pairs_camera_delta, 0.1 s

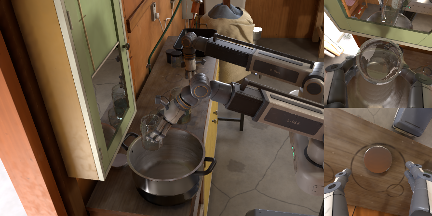R 150 -134 1796, 7 82 56, 19 55 -82, 124, tips 0 -71 145, 12 70 147, -12 70 147. L -36 79 1193, -65 61 45, 2 -58 82, 67, tips 0 44 145, 12 -40 147, -12 -40 146. Camera 1013, -7 -82 -57

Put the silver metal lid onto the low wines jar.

R: position x=+0 y=+0 z=+0 grip=-1 thumb thumb_x=+0 thumb_y=+0 thumb_z=+0 index index_x=+0 index_y=+0 index_z=+0 middle middle_x=+0 middle_y=+0 middle_z=+0 | L: position x=+3 y=+31 z=+22 grip=-15 thumb thumb_x=+0 thumb_y=-36 thumb_z=-10 index index_x=+0 index_y=+30 index_z=-7 middle middle_x=+0 middle_y=+31 middle_z=-7
